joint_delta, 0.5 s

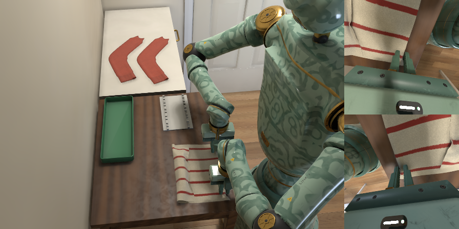R joints 62 30 -95 124 87 -109 50, 289 -85 13, -1 0 -100, 99 -16 -1, 12. L joints 75 30 -106 121 86 -93 27, 317 91 13, 0 -1 -100, -99 15 -1, 12. Torso joints 312. Base. Camera 617 651 1006, -15 -68 -71, -97 23 -1

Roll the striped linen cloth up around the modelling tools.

R498502504486501507481490 L497498503485497507486490 B500500500
